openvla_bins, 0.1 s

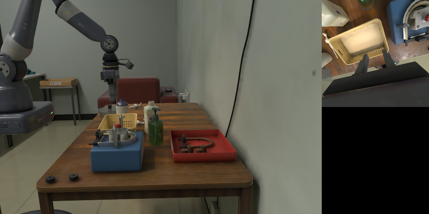R -205 -42 1093, 2 97 22, 1 22 -98, 42. Base. Camera 414, -2 -97 -23

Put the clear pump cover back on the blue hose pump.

123 123 149 128 128 128 97 128 128 128
